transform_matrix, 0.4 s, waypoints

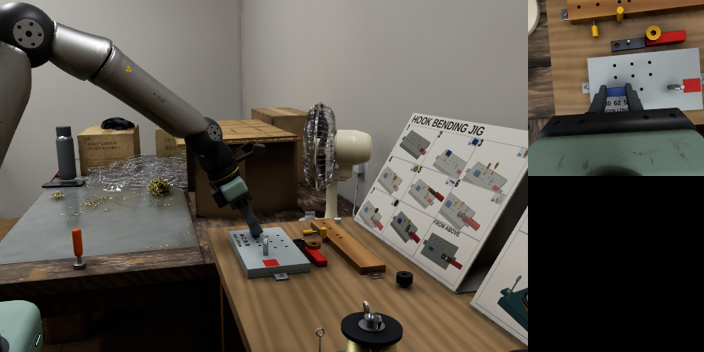R 577 181 46, 46 1 -89, 0 -100 -1, 33. Base. Camera 376 -798 374, 22 95 -21, 97 -23 -1
matrix: 0.890 0.000 0.456 0.577 -0.003 -1.000 0.006 0.181 0.456 -0.007 -0.890 0.046; gripper: 0.033
base: 0.000 0.000 0.000

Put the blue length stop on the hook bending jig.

matrix: 0.890 0.000 0.456 0.578 -0.004 -1.000 0.006 0.181 0.456 -0.007 -0.890 0.039; gripper: 0.023
